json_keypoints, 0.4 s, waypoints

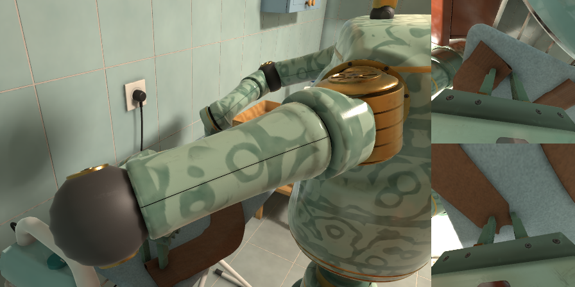R 371 -56 893, -5 -1 -100, 100 6 -5, 33. L 369 254 893, -4 -2 -100, 100 6 -4, 32. Base. Camera 42 662 1416, 38 -81 -44, -90 -44 3
{"right": {"points": [377.0, -54.7, 1013.2, 344.7, -57.2, 894.6, 397.7, -54.2, 892.0]}, "left": {"points": [373.9, 256.3, 1012.4, 395.1, 255.9, 891.4, 342.8, 252.8, 893.6]}, "base": [0.0, 0.0, 0.000]}

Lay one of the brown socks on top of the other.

{"right": {"points": [371.4, -54.6, 1009.4, 350.0, -55.7, 890.4, 380.3, -55.3, 888.8]}, "left": {"points": [368.1, 256.3, 1008.2, 375.8, 254.1, 887.7, 349.2, 253.6, 889.0]}, "base": [0.0, 0.1, 0.000]}
